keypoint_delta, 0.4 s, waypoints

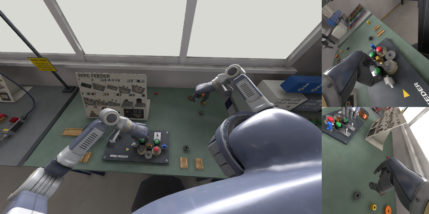R 234 505 446, 0 100 0, -98 0 22, 17, tips 15 25 124, 15 70 125, 6 43 74, -10 40 66, -21 39 59. L -103 583 224, 0 100 0, -100 0 5, 15, tips 15 -26 124, 15 -67 126, 6 -45 63, -10 -42 56, -22 -42 51. Base. Head -26 52. Camera 635, 0 78 62, 100 0 0

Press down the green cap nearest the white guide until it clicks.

R500500500496500500504500499t500501500i500500500m500500499r500500500l500500500 L506486500496501501505501500t500502501i500498500m500501509r500501506l501503506 B500500500 E500500
